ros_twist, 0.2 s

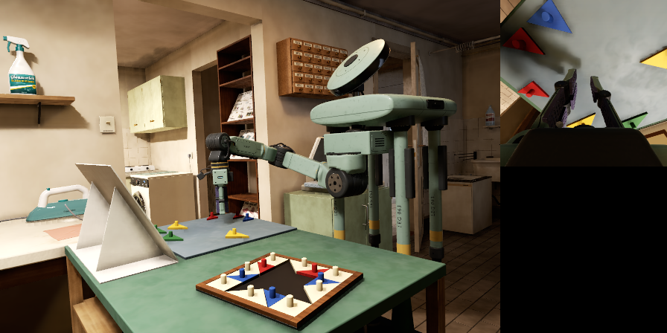R 576 -286 67, 0 1 -100, 52 85 1, 24. Base. Camera 1194 773 294, -58 -81 -6, -81 58 -5

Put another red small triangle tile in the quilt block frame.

twist: {linear: {x: -0.048, y: -0.255, z: 0.000}, angular: {x: 0.00, y: 0.00, z: 0.00}}
gripper: {position: 0.024}
cmd_vel: {linear: {x: 0.000, y: 0.000}, angular: {z: 0.00}}
